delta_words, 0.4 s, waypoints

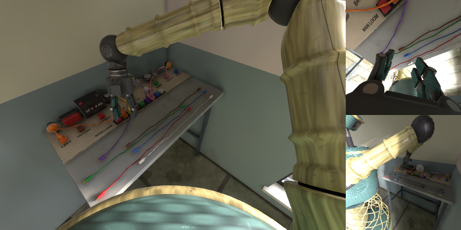R -186 413 385, 0 94 -34, 100 -2 -3, 54. Base. Camera 566, 0 74 68, 100 0 0

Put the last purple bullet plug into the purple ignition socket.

R left 63 down 35 near 64 tipnear 20 cw 17 tipleft 4
